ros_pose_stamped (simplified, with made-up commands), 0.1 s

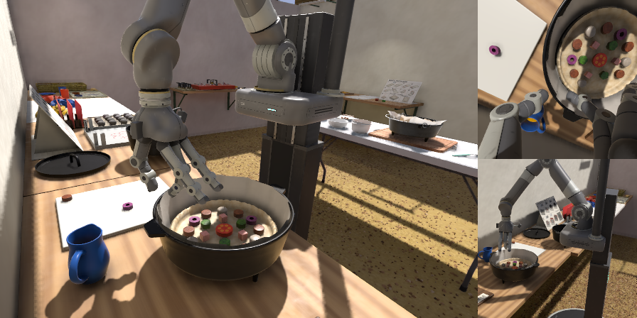R 550 107 168, -1 3 -100, -36 93 3, 33, tips 0 -29 176, 30 122 159, 0 27 178, -30 123 159. Base. Camera 810 601 439, -66 -66 -35, -72 70 5
pose: {position: {x: 0.5496, y: 0.1067, z: 0.1679}, orientation: {x: -0.185, y: 0.983, z: 0.015, w: 0.000}}
gripper: {position: 0.0332}
thumb: {thumb_x: 0.0000, thumb_y: -0.0290, thumb_z: 0.1759}
index: {index_x: 0.0303, index_y: 0.1222, index_z: 0.1592}
middle: {middle_x: 0.0000, middle_y: 0.0275, middle_z: 0.1784}
ring: {ring_x: -0.0303, ring_y: 0.1227, ring_z: 0.1589}
base: {forward: 0.0000, left: 0.0000, turn_left: 0.000}

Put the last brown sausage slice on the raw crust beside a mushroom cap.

pose: {position: {x: 0.5665, y: 0.0586, z: 0.1637}, orientation: {x: -0.184, y: 0.983, z: 0.014, w: -0.001}}
gripper: {position: 0.0330}
thumb: {thumb_x: 0.0000, thumb_y: -0.0292, thumb_z: 0.1758}
index: {index_x: 0.0303, index_y: 0.1259, index_z: 0.1557}
middle: {middle_x: 0.0000, middle_y: 0.0276, middle_z: 0.1784}
ring: {ring_x: -0.0303, ring_y: 0.1253, ring_z: 0.1563}
